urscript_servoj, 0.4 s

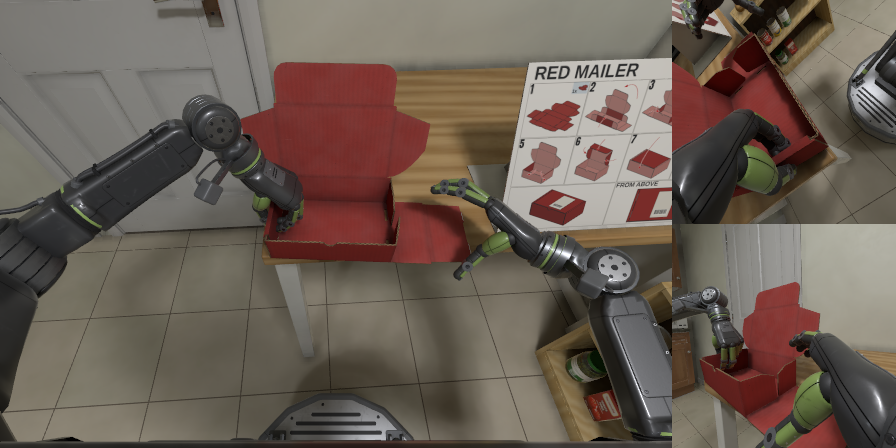R joints -9 32 8 110 111 -54 -32, 400 -182 883, 11 86 -51, 77 25 58, 96, tips 15 -28 114, 21 119 116, 4 120 117, -13 119 115, -28 117 92. L joints 58 35 -60 95 81 -83 -40, 452 112 836, 1 22 -98, 4 98 22, 4, tips 15 -35 124, 22 -53 123, 5 -53 122, -10 -43 56, -22 -42 51. Torso joints 372. Base. Head 0 54. Camera 91 -1 1332, 59 0 -81, 0 -100 0
servoj([-0.1496, 0.5648, 0.1399, 1.9228, 1.9287, -0.9448, -0.5631]) # right
rq_move(0) # right
set_thumb([0.015, -0.028, 0.114]) # right
set_index([0.021, 0.119, 0.116]) # right
set_middle([0.004, 0.120, 0.117]) # right
set_ring([-0.013, 0.119, 0.115]) # right
set_little([-0.028, 0.117, 0.092]) # right
servoj([1.0182, 0.6037, -1.0482, 1.6625, 1.4122, -1.4527, -0.7042]) # left
rq_move(246) # left
set_thumb([0.015, -0.035, 0.124]) # left
set_index([0.022, -0.053, 0.123]) # left
set_middle([0.005, -0.053, 0.122]) # left
set_ring([-0.010, -0.043, 0.056]) # left
set_little([-0.022, -0.042, 0.051]) # left
set_torso([0.372])
set_base([0.000, 0.000, 0.0000])
set_head([-0.0003, 0.9442])

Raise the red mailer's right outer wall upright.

servoj([-0.2279, 0.5406, 0.2134, 1.9848, 1.9295, -0.9939, -0.8605]) # right
set_thumb([0.015, -0.027, 0.114]) # right
set_index([0.021, 0.112, 0.120]) # right
set_middle([0.004, 0.114, 0.121]) # right
set_ring([-0.013, 0.114, 0.118]) # right
set_little([-0.028, 0.113, 0.096]) # right
servoj([1.0026, 0.6012, -1.0600, 1.6478, 1.3999, -1.4402, -0.7153]) # left
rq_move(254) # left
set_thumb([0.020, -0.069, 0.107]) # left
set_index([0.021, -0.042, 0.118]) # left
set_middle([0.005, -0.045, 0.117]) # left
set_base([0.000, 0.000, -0.0001])
